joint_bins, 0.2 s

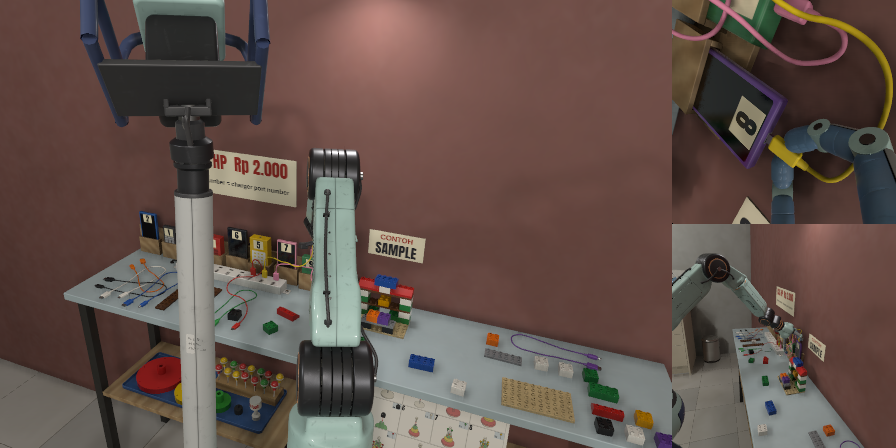R joints -12 33 96 -117 20 136, 701 86 172, 80 -11 -59, 57 -19 80, 72, tips 0 -107 128, 11 3 135, -13 6 136. Torso joints 282. Base. Camera -644 -75 829, 91 12 -39, 14 -99 4

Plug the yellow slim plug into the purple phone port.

128 128 128 127 128 129 104 128 128 128 128 128 128 128 128 128 128 128 128 128
